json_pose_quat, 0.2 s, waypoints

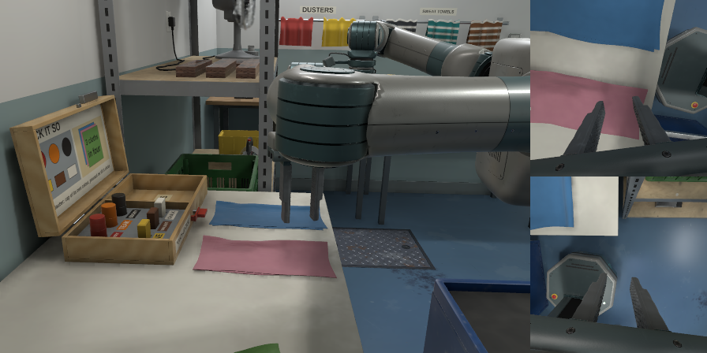R 387 -249 159, 0 0 -100, 0 -100 0, 40. L 494 120 79, 0 0 -100, -91 -41 0, 48. Base. Camera 421 949 426, 16 -94 -31, -98 -18 1
{"right": {"position": [0.387, -0.249, 0.159], "rotation": [0.001, -1.000, -0.002, -0.001], "gripper": 0.040}, "left": {"position": [0.494, 0.120, 0.079], "rotation": [0.002, -0.841, 0.541, -0.002], "gripper": 0.048}, "base": [0.000, 0.000, 0.000]}

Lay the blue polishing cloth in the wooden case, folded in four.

{"right": {"position": [0.389, -0.249, 0.158], "rotation": [0.002, -1.000, -0.002, 0.000]}, "left": {"position": [0.496, 0.119, 0.078], "rotation": [0.001, -0.841, 0.541, 0.000]}, "base": [0.016, 0.003, -0.069]}
